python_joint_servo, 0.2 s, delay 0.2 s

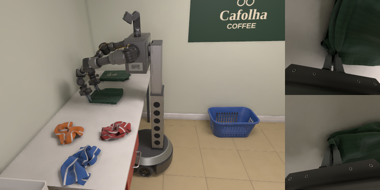R joints 80 2 -121 61 -64 16 62, 528 -101 830, -20 0 -98, -98 0 20, 6. L joints 78 -4 -128 46 -64 30 -125, 531 99 818, -30 -1 -95, -95 1 30, 7. Torso joints 826. Base. Camera -257 1680 1723, 15 -88 -46, -99 -15 -4
right.servo_j([1.397, 0.035, -2.106, 1.066, -1.109, 0.272, 1.085])
right.gripper.move(0.006)
left.servo_j([1.358, -0.074, -2.227, 0.800, -1.121, 0.523, -2.186])
left.gripper.move(0.007)
torso.move(0.826)
base.move(0.000, 0.000, 0.000)

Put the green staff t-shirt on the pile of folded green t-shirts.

right.servo_j([1.420, 0.048, -2.111, 1.107, -1.104, 0.284, 1.106])
right.gripper.move(0.007)
left.servo_j([1.406, 0.029, -2.124, 1.044, -1.114, 0.333, -2.069])
left.gripper.move(0.005)
